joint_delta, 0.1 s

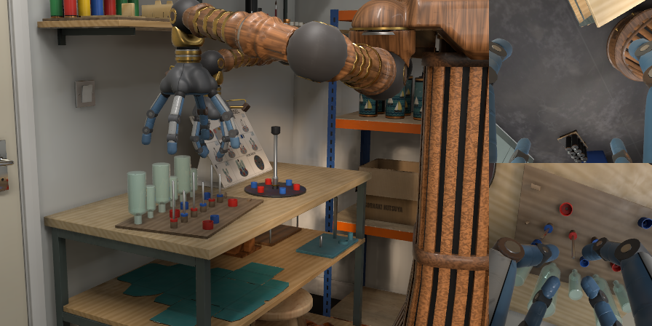R joints 38 96 -93 109 95 -85 15, 633 -104 1013, 0 -1 -100, 55 83 -1, 51, tips 0 -35 179, 35 0 178, 0 36 179, -35 0 178. L joints 84 96 -75 123 104 -99 131, 503 447 1134, 0 0 -100, 0 -100 0, 195, tips 0 110 179, 110 0 179, 0 -110 179, -110 0 179. Torso joints 307. Base. Camera -25 1847 1357, 27 -95 -18, -96 -27 0

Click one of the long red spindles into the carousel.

R494495500494495504496499t500500500i500500500m500500500r500501500 L500500500500500500501500 B500500500
